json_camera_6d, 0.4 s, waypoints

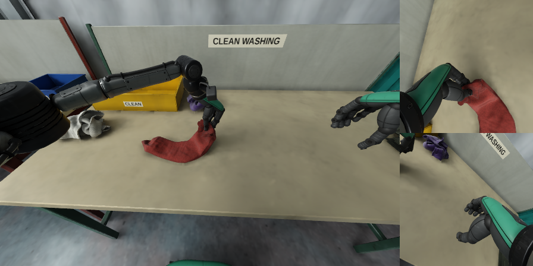R 378 0 335, 0 73 68, -5 -68 73, 59, tips 15 10 124, 21 84 126, 4 84 126, -12 85 122, -28 87 109. L 35 -22 497, -18 78 60, -88 15 -45, 2, tips 15 -36 126, 22 -53 126, 3 -54 126, -13 -48 122, -28 -49 109. Base. Head 3 32. Camera 1233, -1 -73 -68
{"right": {"position": [0.378, 0.000, 0.335], "rotation": [-0.999, 0.033, -0.035, -0.048, -0.679, 0.733], "gripper": 0.059, "thumb": [0.015, 0.010, 0.124], "index": [0.021, 0.084, 0.126], "middle": [0.004, 0.084, 0.126], "ring": [-0.012, 0.085, 0.122], "little": [-0.028, 0.087, 0.109]}, "left": {"position": [0.035, -0.022, 0.497], "rotation": [0.443, 0.605, -0.661, -0.879, 0.149, -0.453], "gripper": 0.002, "thumb": [0.015, -0.036, 0.126], "index": [0.022, -0.053, 0.126], "middle": [0.003, -0.054, 0.126], "ring": [-0.013, -0.048, 0.122], "little": [-0.028, -0.049, 0.109]}, "base": [0.000, 0.000, 0.000], "head": [0.050, 0.550]}

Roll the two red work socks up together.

{"right": {"position": [0.378, 0.000, 0.335], "rotation": [-0.999, 0.033, -0.035, -0.048, -0.679, 0.733], "gripper": 0.059, "thumb": [0.015, 0.010, 0.124], "index": [0.021, 0.084, 0.126], "middle": [0.004, 0.084, 0.126], "ring": [-0.012, 0.085, 0.122], "little": [-0.028, 0.087, 0.109]}, "left": {"position": [0.070, -0.016, 0.521], "rotation": [0.492, 0.589, -0.641, -0.851, 0.169, -0.497], "gripper": 0.000, "thumb": [0.017, -0.060, 0.117], "index": [0.020, -0.040, 0.121], "middle": [0.004, -0.047, 0.123], "ring": [-0.013, -0.048, 0.122], "little": [-0.028, -0.049, 0.109]}, "base": [0.000, 0.000, 0.000], "head": [0.050, 0.550]}
